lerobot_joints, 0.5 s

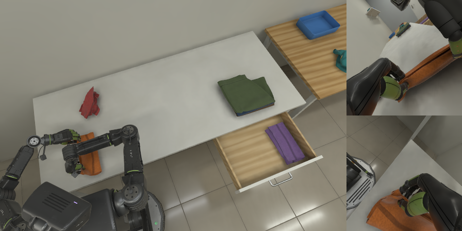R joints 75 11 -85 106 76 -78 2, 326 70 860, -1 -32 -95, -4 95 -32, 4, tips 18 39 122, 28 57 125, 5 60 125, -13 56 122, -27 55 110. L joints 58 39 -63 83 113 -59 -63, 500 75 860, 1 -33 -94, -4 94 -34, 1, tips 16 -45 120, 16 -63 126, 3 -59 125, -13 -55 122, -28 -56 109. Torso joints 376. Base. Camera -84 -364 2066, 41 -13 -90, -33 -94 -2
{"right_j1.pos": 74.7, "right_j2.pos": 10.9, "right_j3.pos": -85.0, "right_j4.pos": 106.2, "right_j5.pos": 76.5, "right_j6.pos": -77.8, "right_j7.pos": 1.8, "right_grip.pos": 4, "right_thumb_x.pos": 17.8, "right_thumb_y.pos": 39.3, "right_thumb_z.pos": 122.5, "right_index_x.pos": 27.6, "right_index_y.pos": 57.1, "right_index_z.pos": 124.8, "right_middle_x.pos": 5.0, "right_middle_y.pos": 59.9, "right_middle_z.pos": 125.4, "right_ring_x.pos": -13.1, "right_ring_y.pos": 55.8, "right_ring_z.pos": 122.4, "right_little_x.pos": -27.2, "right_little_y.pos": 55.4, "right_little_z.pos": 109.6, "left_j1.pos": 58.5, "left_j2.pos": 38.9, "left_j3.pos": -63.5, "left_j4.pos": 83.3, "left_j5.pos": 113.4, "left_j6.pos": -58.5, "left_j7.pos": -62.8, "left_grip.pos": 1, "left_thumb_x.pos": 15.9, "left_thumb_y.pos": -45.4, "left_thumb_z.pos": 120.2, "left_index_x.pos": 16.3, "left_index_y.pos": -62.9, "left_index_z.pos": 125.6, "left_middle_x.pos": 3.0, "left_middle_y.pos": -59.4, "left_middle_z.pos": 124.6, "left_ring_x.pos": -12.7, "left_ring_y.pos": -54.7, "left_ring_z.pos": 122.2, "left_little_x.pos": -27.8, "left_little_y.pos": -56.4, "left_little_z.pos": 109.3, "t1.pos": 376.4, "forward.pos": 0.0, "left.pos": 0.0, "turn_left.pos": 0.0}

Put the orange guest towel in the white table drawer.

{"right_j1.pos": 79.3, "right_j2.pos": 17.6, "right_j3.pos": -76.6, "right_j4.pos": 113.0, "right_j5.pos": 84.8, "right_j6.pos": -80.5, "right_j7.pos": 1.4, "right_grip.pos": 0, "right_thumb_x.pos": 20.9, "right_thumb_y.pos": 76.6, "right_thumb_z.pos": 101.6, "right_index_x.pos": 19.8, "right_index_y.pos": 36.0, "right_index_z.pos": 115.9, "right_middle_x.pos": 5.0, "right_middle_y.pos": 45.9, "right_middle_z.pos": 119.4, "right_ring_x.pos": -13.0, "right_ring_y.pos": 51.5, "right_ring_z.pos": 121.4, "right_little_x.pos": -27.1, "right_little_y.pos": 53.6, "right_little_z.pos": 109.6, "left_j1.pos": 69.8, "left_j2.pos": 36.5, "left_j3.pos": -66.6, "left_j4.pos": 87.0, "left_j5.pos": 109.6, "left_j6.pos": -61.8, "left_j7.pos": -48.4, "left_grip.pos": 0, "left_thumb_x.pos": 20.6, "left_thumb_y.pos": -73.5, "left_thumb_z.pos": 103.1, "left_index_x.pos": 20.0, "left_index_y.pos": -36.9, "left_index_z.pos": 114.8, "left_middle_x.pos": 4.1, "left_middle_y.pos": -49.1, "left_middle_z.pos": 119.7, "left_ring_x.pos": -12.6, "left_ring_y.pos": -54.6, "left_ring_z.pos": 121.9, "left_little_x.pos": -27.8, "left_little_y.pos": -55.4, "left_little_z.pos": 109.3, "t1.pos": 375.6, "forward.pos": 0.0, "left.pos": 0.1, "turn_left.pos": 0.0}
